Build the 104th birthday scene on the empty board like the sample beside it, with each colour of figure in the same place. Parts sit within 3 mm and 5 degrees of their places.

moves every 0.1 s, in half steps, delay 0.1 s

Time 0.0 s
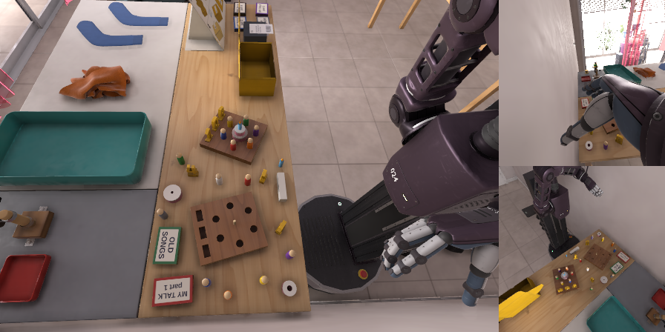C562 R562583251468567433407492535081t513490603i518589604m503590605r489590602l476588586e584538335

hold
Rm500499500
Ri498500500m500484499r500491501l500498501
Ri496500500m500463488r500464495l502480506
Ri496500500m501453468r502447473l505455497
Ri497500500m502465463r502457456l506449473
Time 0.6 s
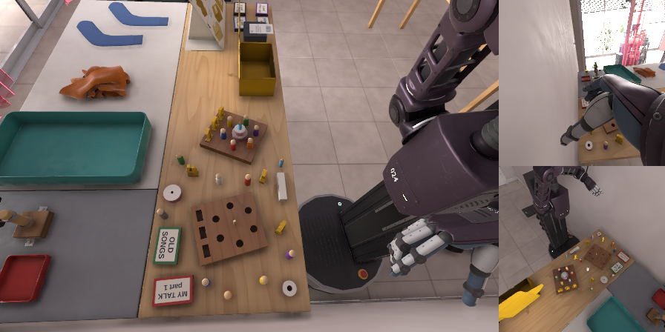C562 R562583251468567433407492535073t513490603i515589604m503561599r489565601l478575591e584538335

Rm501485473l503468461
Rm501496489l502490471
Rm500499495r500500495l500500486
Rm500500496r500501496
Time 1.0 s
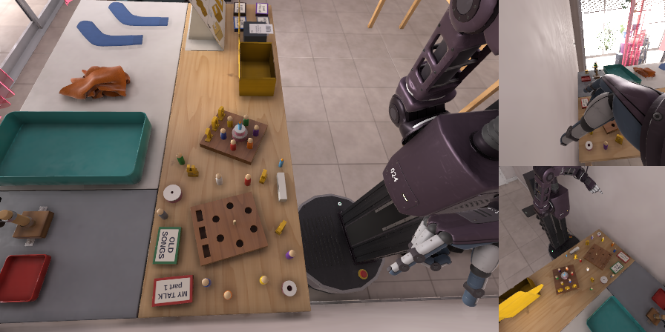C562 R562583251468567433407492535061t513489603i513589604m505537566r491533559l482532554e584538335

R500502500499500498500m500500497l500501497
R497504502494502489500
R494508505486508475500r500500499e487502515
R488514507474514457500e481502525
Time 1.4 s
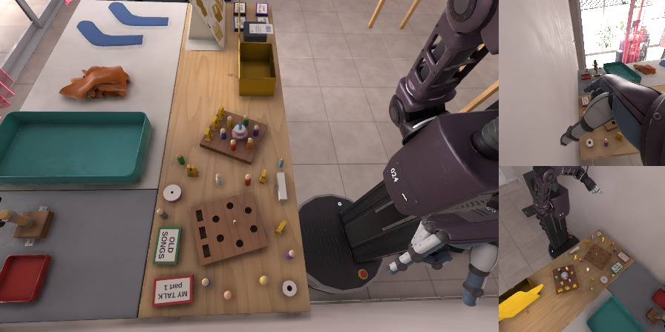C562 R561584252472566430407500538061t513489603i513589604m505536562r491534556l482533550e582538336

R486516511460522440500e473504537
R483516514448530421500e460510549
R481512515439540406500e454516559
R477504513429550390500e448522566
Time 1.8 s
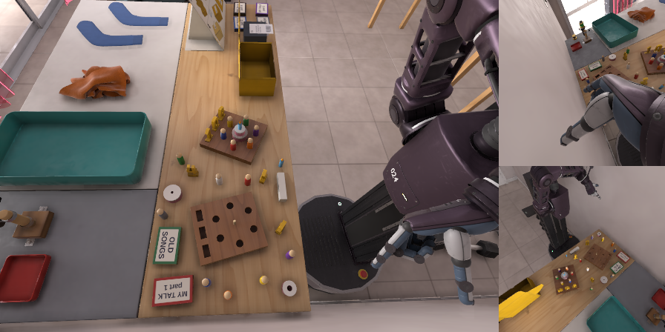C562 R559586253485554417425548544061t513489603i513589604m505536562r491534556l482533550e578539342

R470488513420562375500e444530574
R454472516414574361500e443538583
R430456521410584349500e443548590
R400446535404592339500e446558593
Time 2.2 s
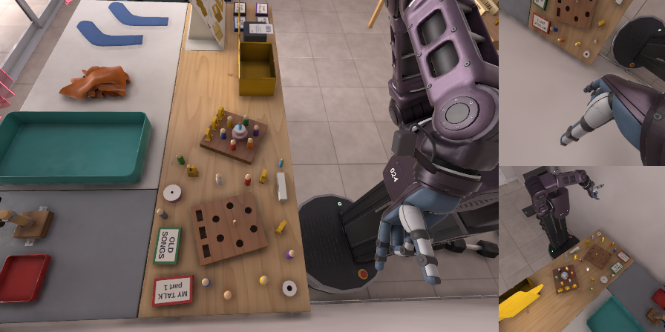C562 R549580257469513406528596504061t513489603i513589604m505536562r491534556l482533550e564547361

R365444555401598331500e451568597
R332456583396602325500e460576598
R307480613395604326500
R291516648391606329500
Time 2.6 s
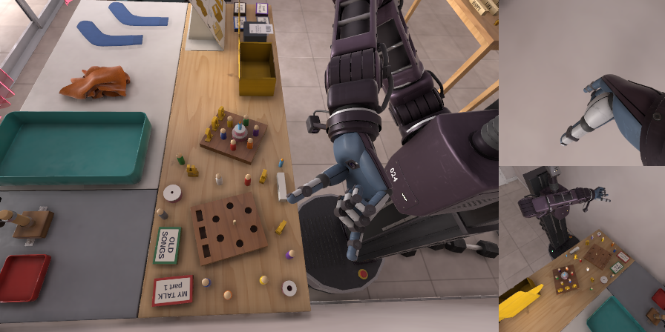C562 R521572270429518432570510429061t513489603i513589604m505536562r491534556l482533550e557557376

R296558680390608337500
R315602705390608350500
R349640719397610365500e509582577
R390666720405610379500e519570566
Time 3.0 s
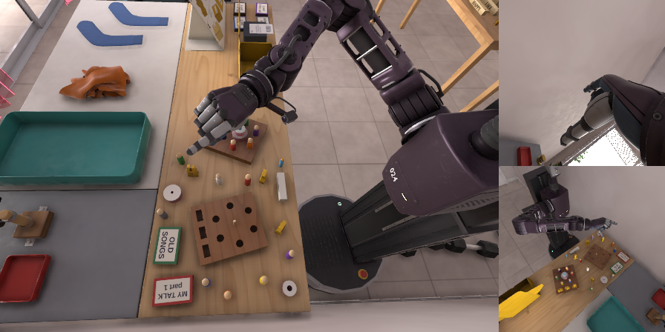C562 R481587308433561457467424444061t513489603i513589604m505536562r491534556l482533550e555574393

R436674710415606394500e524562557
R477672688428600411500e527556550
R506656660442590426500e525550542
R524632628456576440500e522538531
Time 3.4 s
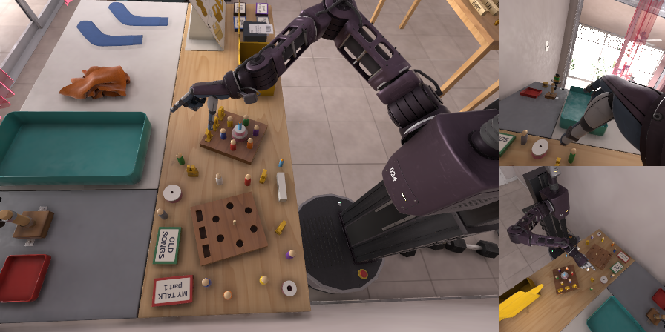C562 R470623349454578457411464529061t513489603i513589604m505536562r491534556l482533550e559588406

R531604595470558455500e517528522
R528570562481540469500
R518536529491522482500
hold
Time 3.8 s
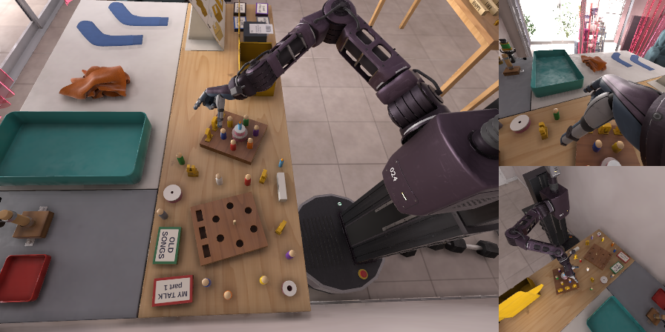C562 R476643368462581456425500566061t513489603i513589604m505536562r491534556l482533550e564594411

R502500499502502499500
hold
hold
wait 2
R502498496
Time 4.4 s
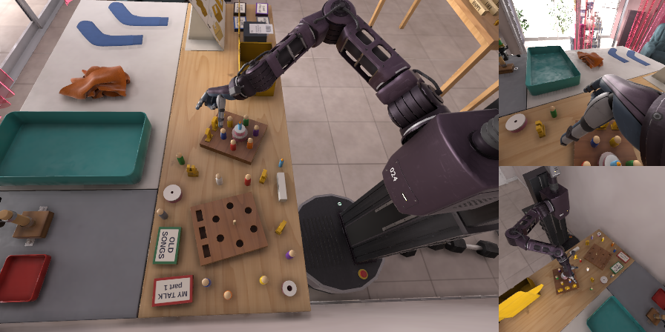C562 R476643368462582457425500567061t513489603i513589604m505536562r491534556l482533550e563594411

R503496495
hold
hold
hold
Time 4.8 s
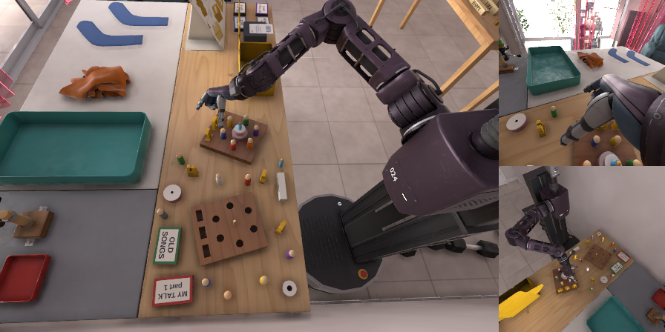C562 R476643367462582457425500567061t513489603i513589604m505536562r491534556l482533550e563594411

R482520494502512499500t500508501i500493501e474512483
R462544487503526498500t500512501i500489501e446518461
R442570477505534496500t500515501i500485501e424520435
R433584473505536496500t500512500i500487500e415526417
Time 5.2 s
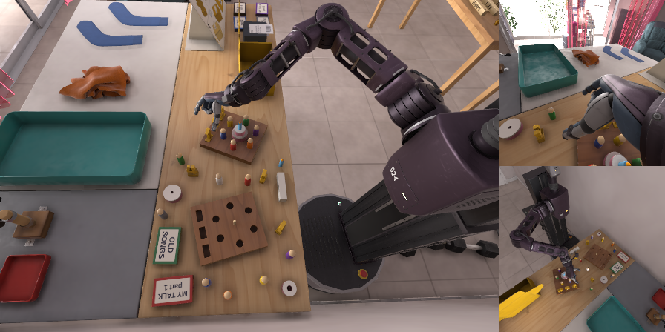C562 R471648366458583462433500574047t513499605i513580605m505536562r491534556l482533550e558596408

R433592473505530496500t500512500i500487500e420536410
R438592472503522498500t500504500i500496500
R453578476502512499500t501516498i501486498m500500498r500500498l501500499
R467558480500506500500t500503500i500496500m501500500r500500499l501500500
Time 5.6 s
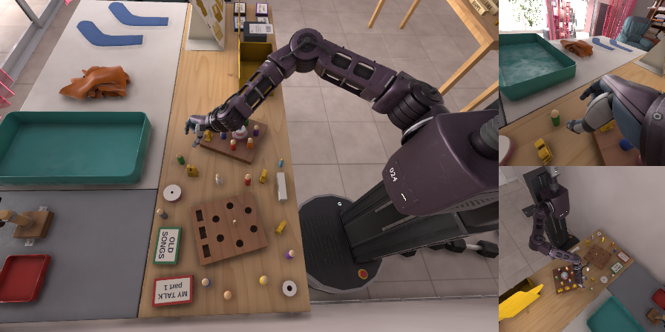C562 R457667361455585472448500585029t513510605i513567605m505536562r491534556l482533550e543603391

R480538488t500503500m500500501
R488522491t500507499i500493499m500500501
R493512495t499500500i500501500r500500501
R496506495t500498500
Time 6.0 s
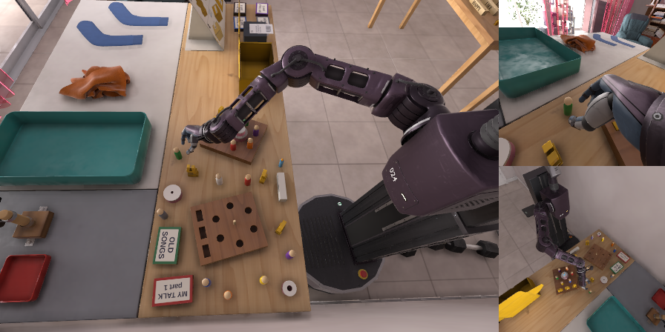C562 R453675359454585473449500586015t513520604i513558604m505536562r491534555l482533550e538610383

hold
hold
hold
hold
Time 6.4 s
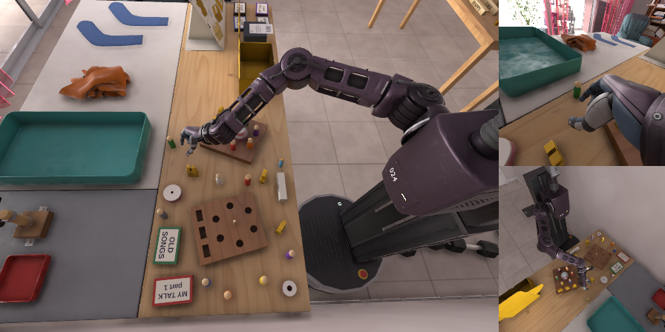C562 R453675359454585473449500586021t513516604i513562605m505536562r491534556l482533550e538610382

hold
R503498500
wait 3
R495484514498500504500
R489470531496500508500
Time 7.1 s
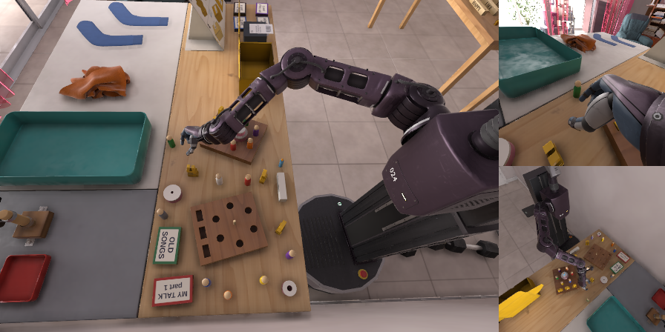C562 R453675359454585473449500586021t513515604i513562605m505536562r491534556l482533550e538610383

R482452552493500511500e516480530
R480446559493500513500
R479448554494500512500
R485460542495500509500
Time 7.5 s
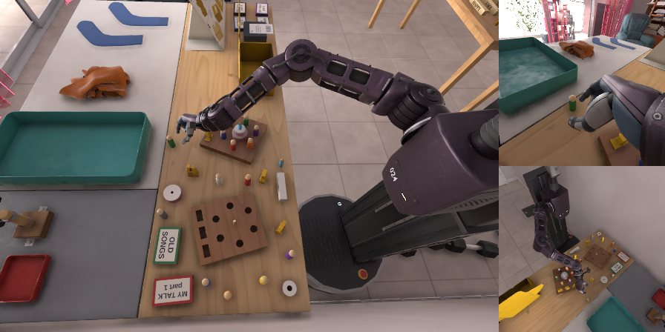C562 R449666369448580469449500586021t513515604i513563605m505536562r491534556l482533550e541607389

R493476523
R498488507
hold
hold
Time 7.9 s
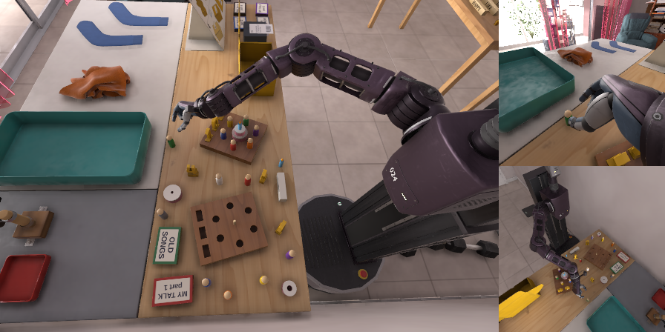C562 R447662374446578468449500586021t513515604i513563605m505536562r491534556l482533550e542606391

hold
R503504500
R503516500e500518500
R502534499e500536500
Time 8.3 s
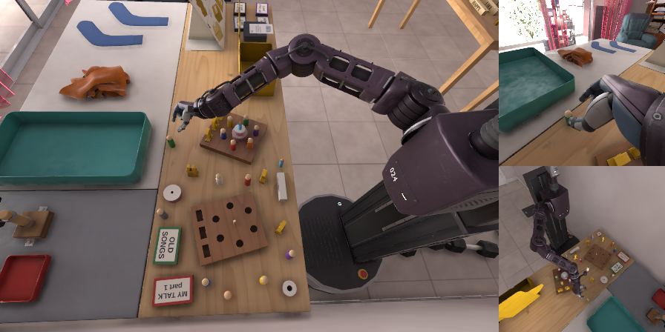C562 R447662374446578468449500586021t513515604i513563605m505536562r491534556l482533550e542606391

R503544498e500546500
R503540498e501544502
R502526499e501532502
R502512499e500516500
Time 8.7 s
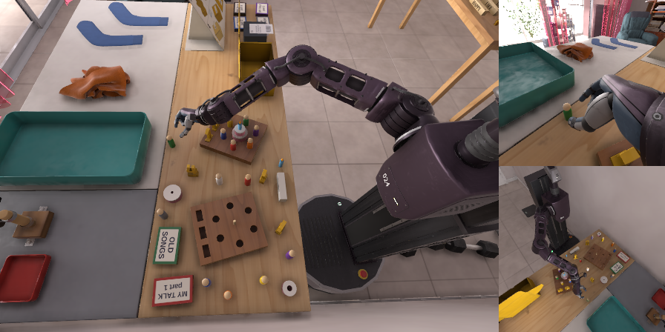C562 R447671374446578468449500586021t513515604i513563605m505536562r491534556l482533550e542616391

hold
hold
hold
R497506510498500504500
R493514521498500507500
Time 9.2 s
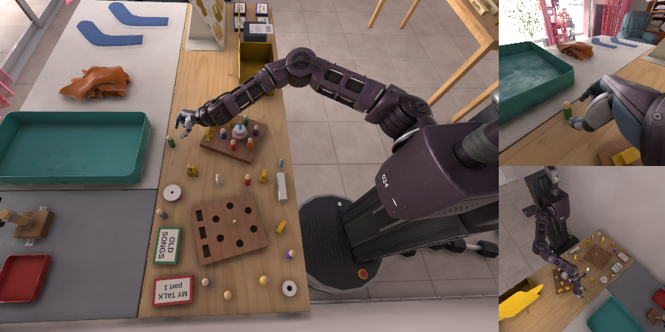C562 R447672374446577468449500586021t513515604i513563605m505536562r491534556l482533550e542617391

R493516523498500507500
R494512515498500504500
R496504508498500504500
R500502503
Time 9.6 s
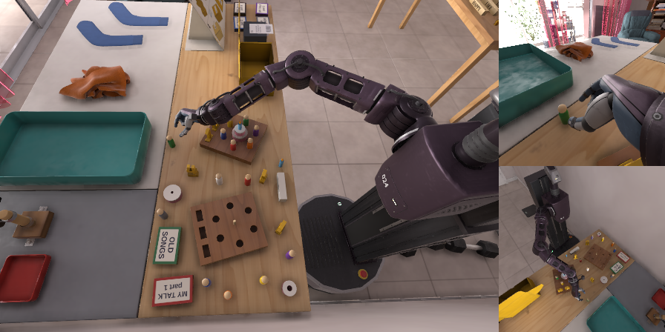C562 R445674378443575466449500586021t513515604i513563605m505536562r491534556l482533550e543619391

hold
hold
R502498499
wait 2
R492510493
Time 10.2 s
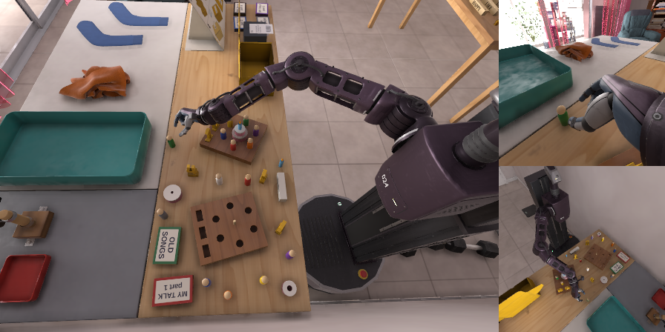C562 R444675378442574466449500586021t513515604i513563605m505536562r491534556l482533550e543620391

R483522488
R475534481500502500500
R474534483
R475534484
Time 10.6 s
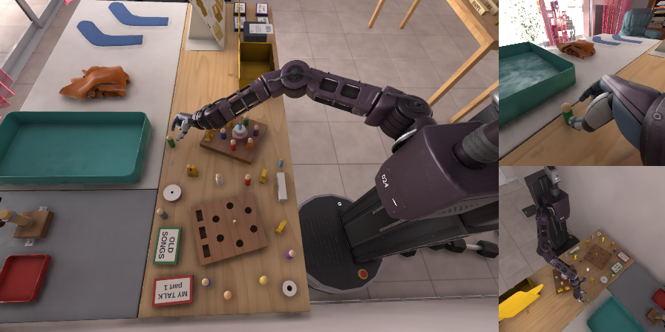C562 R441680376442574466450500586021t513515604i513563605m505536562r491534556l482533550e540623387

R478528484t500505500i500496500
R486520488
R492510493
Rt500504500i500496500
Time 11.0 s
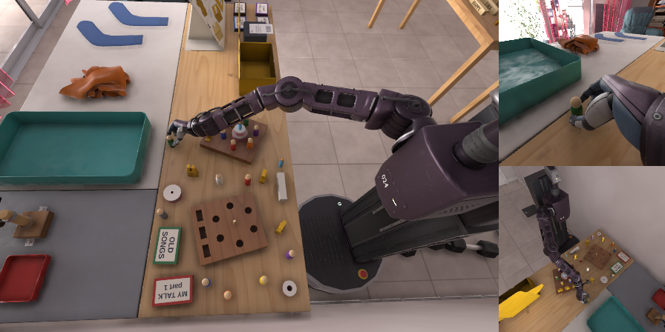C562 R436686374442574466450500587015t513520604i513559605m505536562r491534556l482533550e536630377

R500498497
Rt499503500i499496500
Rt499503500i499496500
Rt500503500i500496500
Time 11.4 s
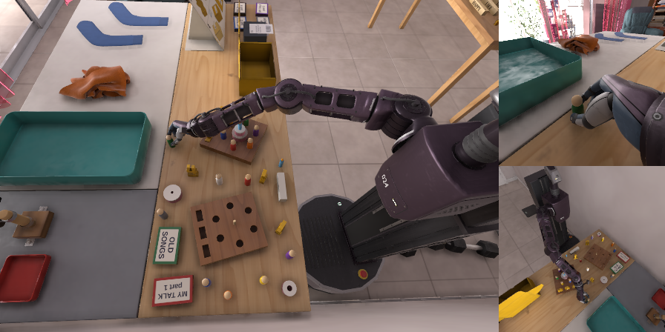C562 R436686374442574466450500587011t512523604i512555605m505536562r491534556l482533550e536631376

Rt500499500i500499500
Rt501505499i501495499m500500499r500500499
Rt501510497i502490497m500500497r500500497l500500498
Rt501514496i502488496
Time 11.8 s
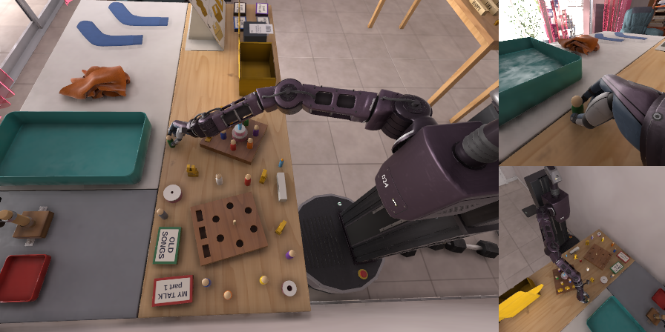C562 R436686374442574466450500587010t513523604i513554605m505536562r492534555l482533550e536631376

R510488503m500500497l500500498
R525470509i501488496m500500497r500500498l501500498e516462543
R543452500500494500500r500500498e527444567
R562444472500486500500m500500497r500500498l500500498e534440575
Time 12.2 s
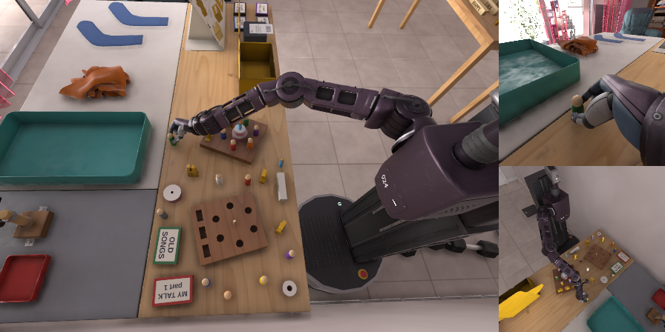C562 R440681374442574466449500586008t512524604i513553605m505537558r492534552l483533547e539624384

R570444440500480500500r500500498l500500498e535448564
R572448421500476500500e531456549
R571454412500474500500m500500498r500500498l500501498
R574460409500472500500
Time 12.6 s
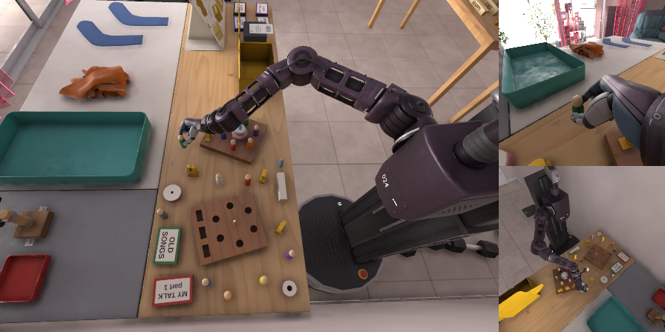C562 R452672363447574459438499579008t512524604i513553605m506537555r492533550l482533545e544617393

R573464408500472500500
R574470407499472498500t502513496m500501498r500501499l500501499e514478515
R574480404499470498500e505480503
R576490402500470500500
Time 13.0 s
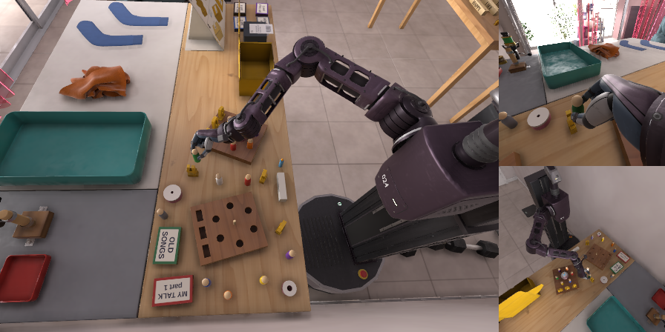C562 R469665342457574449423500564008t513524604i513553605m506537553r492534548l482535543e548611398

R574502404500470500500
R574512404500472500500r500501499
R573520405500472500500e482508476
R571524409500472500500e480518475
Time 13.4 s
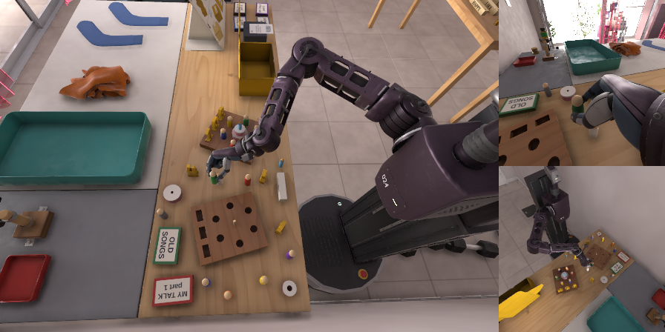C562 R482666326466574442414499550009t513524604i513553605m506538552r492535548l482535543e547612396

R559532426499478498500e484538480
R535542454499486498500e489546489
R517544479e493536488
R505532493
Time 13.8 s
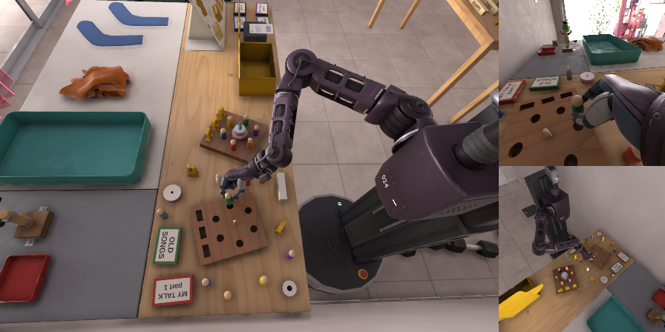C562 R492674313474574438408500538009t513524604i513553605m506538552r492535547l482535543e543620391

R503522498
R502512499
R502506499
hold
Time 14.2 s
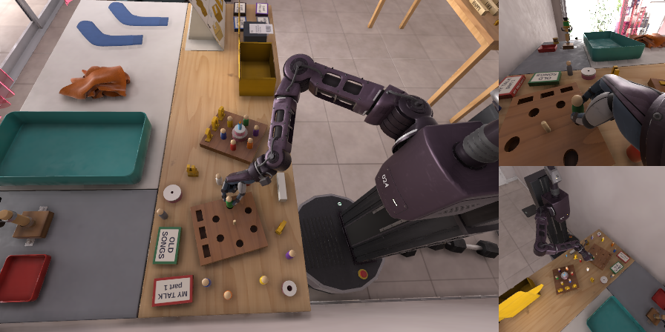C562 R492678313474574438408500538009t513524604i513553605m506538552r492535547l482535543e543622391

hold
R502502499501500502500
R502506499502500503500
R503510498502500506500
R503510498
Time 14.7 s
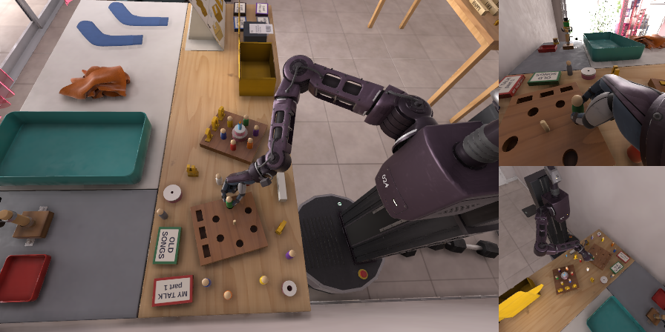C562 R492679313473574439408498538009t513524604i513553605m506538552r492535547l482535543e542623391

R502510499
R502510499501500502500e504518505
R502512499e504524502
R502512499e505520506
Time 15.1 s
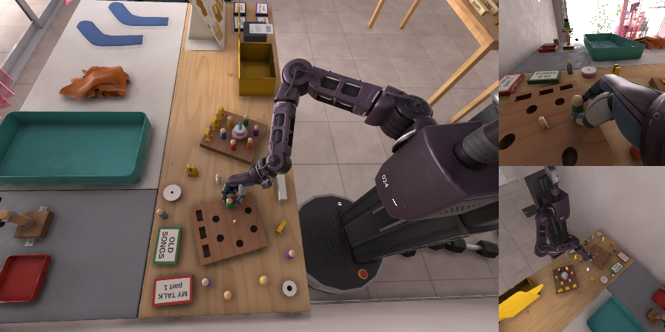C562 R493682313472574439408496538009t513524604i513553605m506538552r492535547l482535543e543627391

R502510499
R502506499t500513497i502487496r499501499
hold
hold
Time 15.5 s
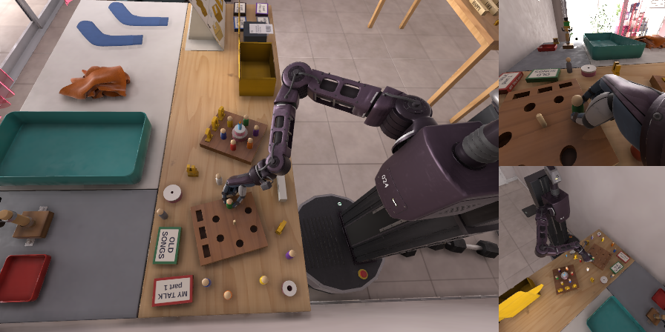C562 R492683313472574439408496538009t513524604i513553605m506538552r491536547l482535543e543628391

hold
R502502499t500511497i502489497
Rt500504499i501495499
Rt500499500i500501500
Rt500497500i500503500
Rt500495500i500504500
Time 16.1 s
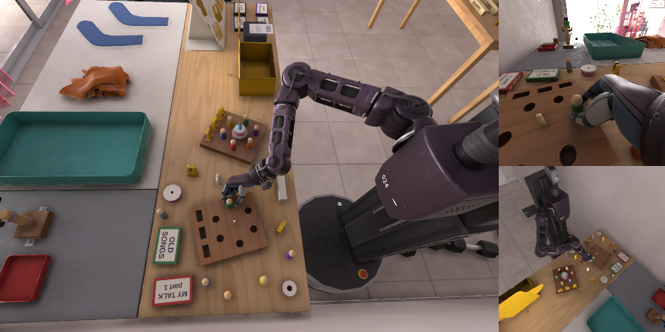C562 R492683313472574439408496538011t513523604i513555605m506538552r491536547l482535543e543628391

R503496500t500494500i500506500m500499504r500499503l500499502
R507482515i500504500m500500505
R509470528504498499500t500496500i500505500m500500506r500499506l501498504
R496468534519496492500t500491500i500510500m500500505l500500503
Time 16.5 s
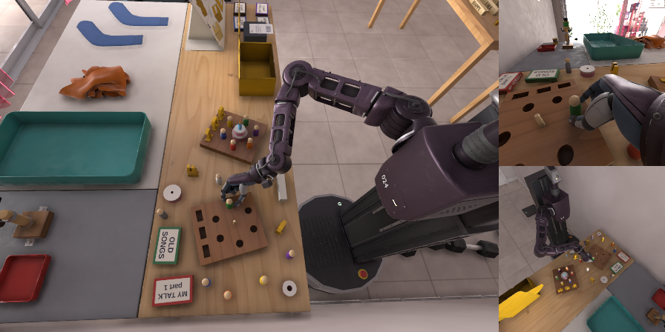C562 R493681315472574439408496538019t513517604i513561605m506537556r491535549l481534545e544628392

R479472529535492486500m500500504l500500503
R464480518546488484500m500500503r500500502e479426466
R459488512550488483500
R458492508553488484500r500500501l501500501
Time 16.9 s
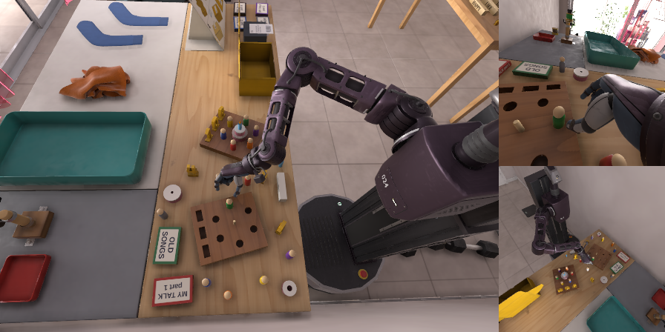C562 R489677321482589457405496531031t513509605i513570605m506537561r491534554l481534548e543617392

R457492506553488484500r500500501
R457492506552488485500
R458494505553488487500l500499501e473468417
R458496505554488488500r500499501
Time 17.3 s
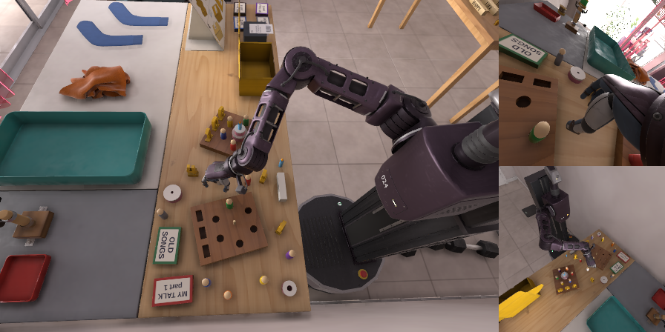C562 R480676324495599491402497522032t513509604i513570605m506537562r491534555l482534549e537607378

R458496505555488490500
R459498506554488491500
R459498506554488491500
R459498506553490494500
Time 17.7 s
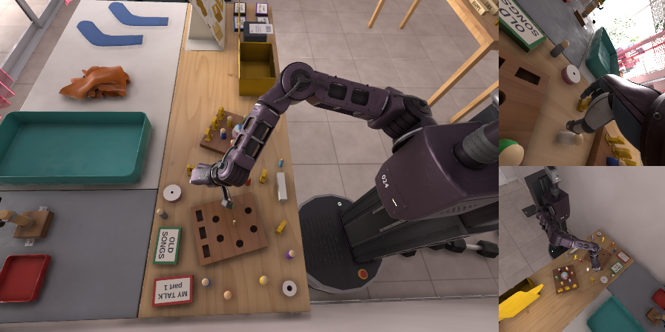C562 R471676326502596528401498512032t513509604i513570605m506537562r491534556l482533550e533605362

R461500505555490495500
R461500505553488497500
R464500506550488496500
R471500505540492499500
